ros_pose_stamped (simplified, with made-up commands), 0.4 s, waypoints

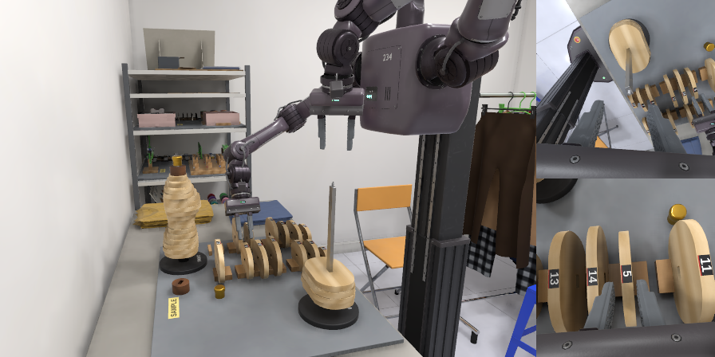R 485 -172 132, 2 49 -87, 100 -5 -1, 25. L 349 162 468, -13 -20 -97, 84 -55 0, 49. Base. Camera 736 898 580, -28 -93 -23, -96 29 0
right_pose: {position: {x: 0.4850, y: -0.1723, z: 0.1322}, orientation: {x: -0.702, y: -0.666, z: -0.179, w: 0.176}}
right_gripper: {position: 0.0245}
left_pose: {position: {x: 0.3492, y: 0.1620, z: 0.4682}, orientation: {x: 0.872, y: 0.473, z: -0.107, w: 0.059}}
left_gripper: {position: 0.0490}
base: {forward: 0.0000, left: 0.0000, turn_left: 0.000}

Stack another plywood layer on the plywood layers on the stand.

right_pose: {position: {x: 0.4867, y: -0.1695, z: 0.0968}, orientation: {x: -0.702, y: -0.667, z: -0.180, w: 0.175}}
left_pose: {position: {x: 0.3491, y: 0.1619, z: 0.4682}, orientation: {x: 0.872, y: 0.473, z: -0.107, w: 0.058}}
